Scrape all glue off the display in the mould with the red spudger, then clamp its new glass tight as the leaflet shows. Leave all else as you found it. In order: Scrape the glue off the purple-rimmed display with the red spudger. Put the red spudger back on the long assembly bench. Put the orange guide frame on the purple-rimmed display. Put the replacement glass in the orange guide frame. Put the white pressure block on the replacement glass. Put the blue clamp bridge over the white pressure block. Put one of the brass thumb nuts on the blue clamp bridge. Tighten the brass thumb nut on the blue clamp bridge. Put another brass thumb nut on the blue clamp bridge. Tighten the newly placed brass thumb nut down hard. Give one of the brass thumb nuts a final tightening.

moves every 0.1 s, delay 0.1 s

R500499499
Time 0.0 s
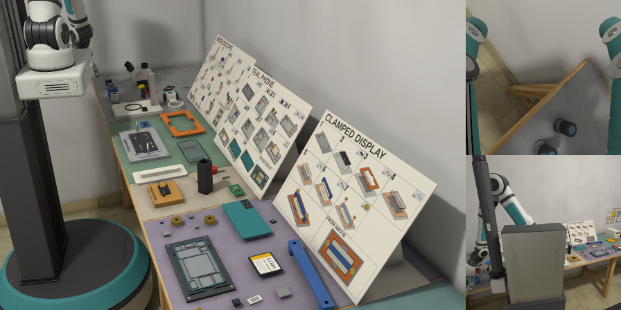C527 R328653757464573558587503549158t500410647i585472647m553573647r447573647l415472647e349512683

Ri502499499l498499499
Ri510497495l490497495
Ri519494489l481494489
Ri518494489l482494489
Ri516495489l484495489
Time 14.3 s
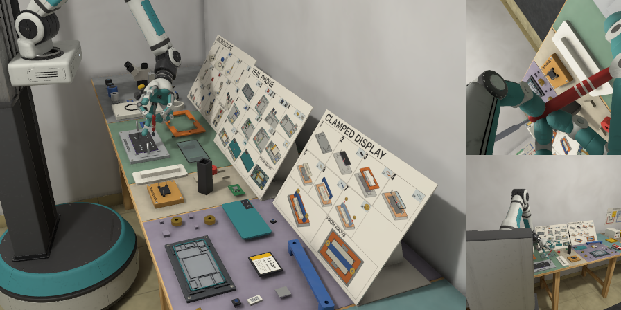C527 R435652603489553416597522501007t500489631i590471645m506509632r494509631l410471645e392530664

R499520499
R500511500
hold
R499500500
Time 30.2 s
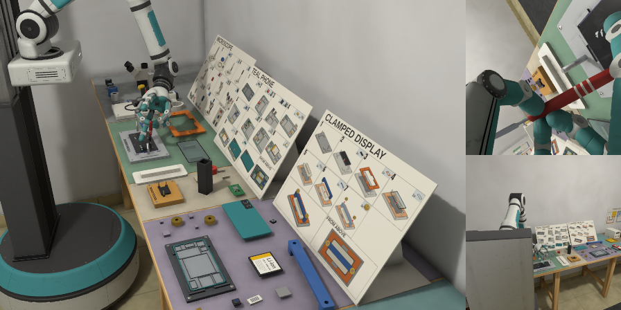C527 R432661613489550414597524501006t500488631i590471645m507508631r493508632l410471645e397536669

R508501479
R502502494
R497504507
R493503518
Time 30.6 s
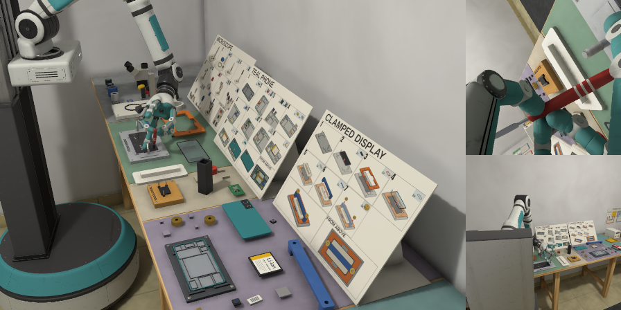C527 R436662602489550414597524501006t500488631i590471645m507508631r493508632l410471645e399539663

R490501525m497484486r504485485
R488500528
R488500528
R488501528
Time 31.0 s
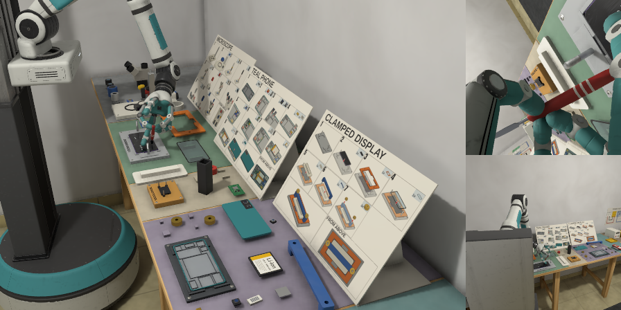C527 R433662612489550414597524502006t500488631i590471645m507508631r493508632l410471645e398538669

R487501527
R487500527
R487500527
R487501527
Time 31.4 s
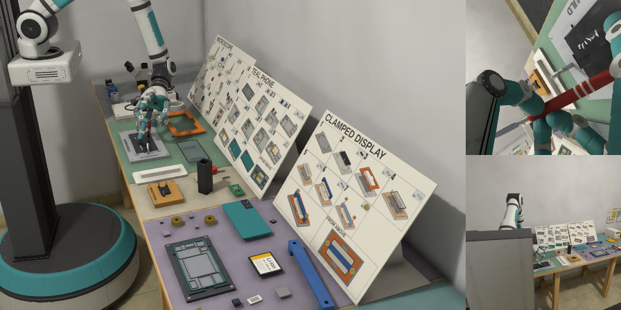C527 R428662623490550414597524502006t500488631i590471645m507508631r493508632l410471645e397536676

R487500526
R491495520
R494492513
R496494506
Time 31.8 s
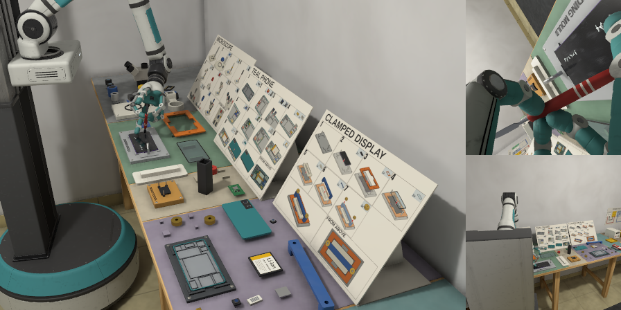C527 R423661634490550414597524502006t500488631i590471645m507508631r493508631l410471645e395534683

R498497501
hold
hold
R504500487
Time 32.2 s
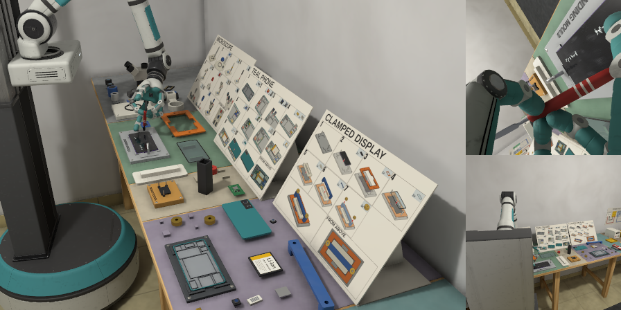C527 R422660636489549414597524502006t500488631i590471645m507508631r493508631l410471645e394533684

R508501476500501499500
R508503477
R505504484
R501504495
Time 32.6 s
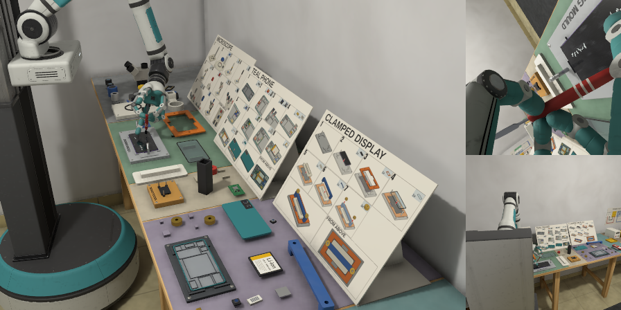C527 R425661628489550414597523501006t500488631i590471645m507508631r493508631l410471645e396534680

R498503505
R494501514
R491499518m497485487
R494496510
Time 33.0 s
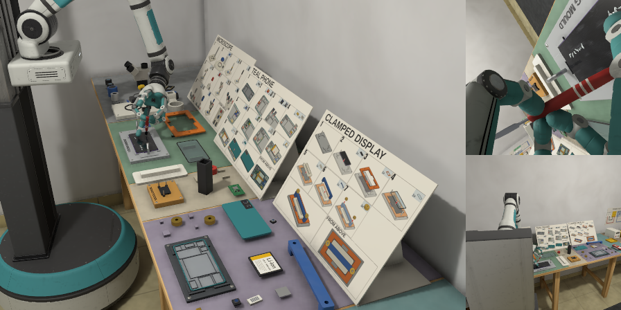C527 R425662630489550414597523501006t500488631i590471645m507508631r493508632l410471645e397535681

R500495498
R504497486
R506500480
R504503487
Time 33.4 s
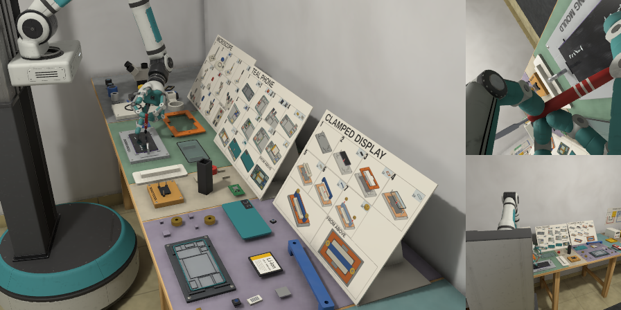C527 R425661630489550414597523501006t500488631i590471645m507508631r493508631l410471645e396534680

R500505499
R495503511
R491500519
R492496519
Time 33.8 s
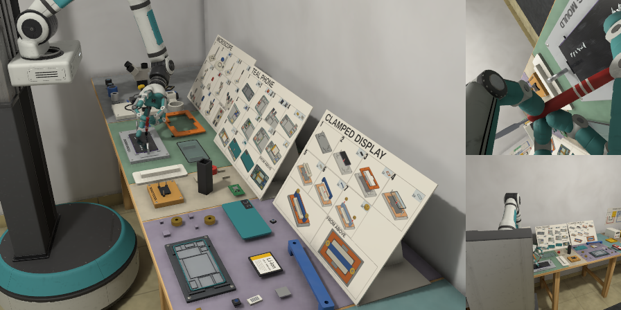C527 R425662629489550414597523501006t500488631i590471645m507508631r493509632l410471645e397535680

R494492513
R496493506
hold
hold
